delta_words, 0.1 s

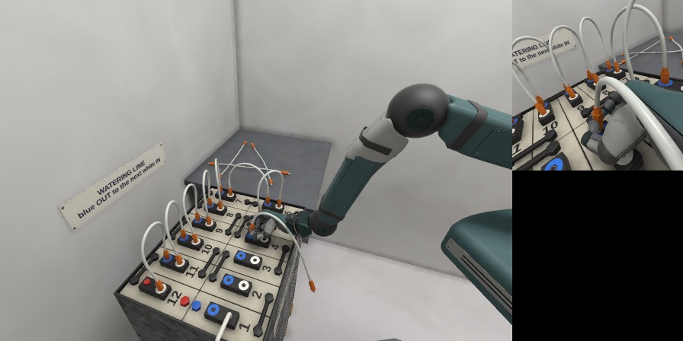R -28 583 538, -81 52 -28, -31 1 95, 1, tips 23 36 104, 18 58 109, 7 45 63. Base. Camera 1479, 0 54 84, 100 1 0

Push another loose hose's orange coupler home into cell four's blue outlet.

R away 1 tipaway 1 close 1t500510496i502489493m500500500 B500500500
